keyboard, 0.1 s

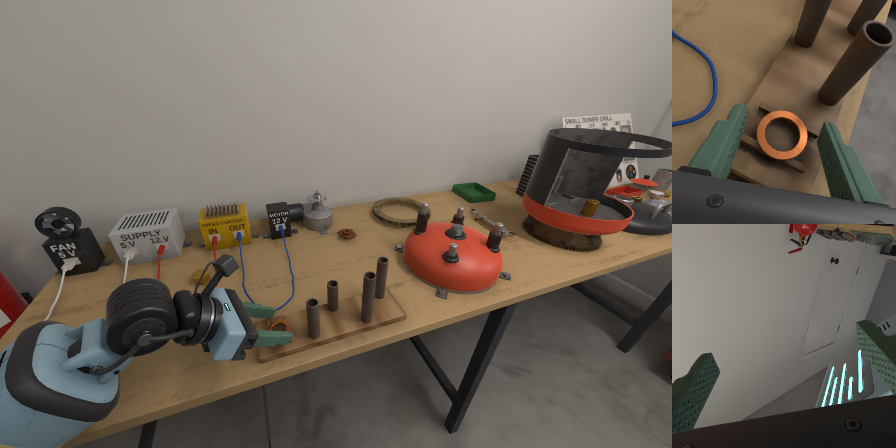R 272 34 115, -93 7 36, -30 42 -86, 110. L -108 396 323, 64 63 45, 58 -1 -81, 57. Base. Camera 435, 0 50 86, 100 0 0

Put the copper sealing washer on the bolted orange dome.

-
